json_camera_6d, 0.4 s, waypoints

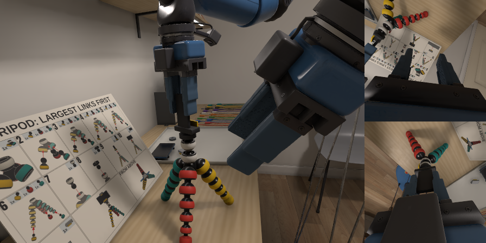R 1 -28 448, 8 96 27, -70 -14 70, 31. L 71 24 258, -45 68 58, -18 56 -81, 50. Base. Camera 1167, -8 -96 -26
{"right": {"position": [0.001, -0.028, 0.448], "rotation": [-0.712, 0.246, -0.658, -0.698, -0.139, 0.703], "gripper": 0.031}, "left": {"position": [0.071, 0.024, 0.258], "rotation": [0.873, 0.470, 0.131, -0.183, 0.564, -0.805], "gripper": 0.050}, "base": [0.000, 0.000, 0.000]}

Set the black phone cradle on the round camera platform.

{"right": {"position": [0.000, -0.027, 0.454], "rotation": [-0.979, 0.038, 0.202, 0.185, -0.270, 0.945], "gripper": 0.001}, "left": {"position": [0.071, 0.024, 0.258], "rotation": [0.874, 0.468, 0.131, -0.181, 0.564, -0.806], "gripper": 0.050}, "base": [0.001, -0.001, 0.001]}
